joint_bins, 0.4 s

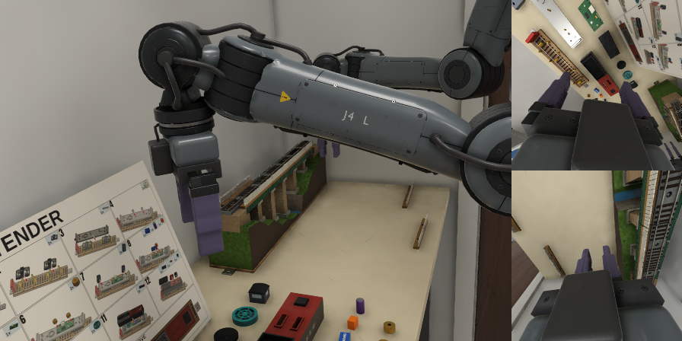R joints 12 3 37 84 -46 -97 -74, 443 -437 150, 1 0 -100, 99 -12 1, 24. L joints 13 5 -5 101 15 -114 25, 489 262 265, 0 0 -100, 57 -82 0, 94. Torso joints 716. Base. Camera 237 781 516, 30 -90 -31, -95 -29 -9

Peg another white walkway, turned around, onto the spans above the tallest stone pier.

74 101 121 178 120 141 143 65 128 128 128 128 128 128 128 255 128 128 128 128
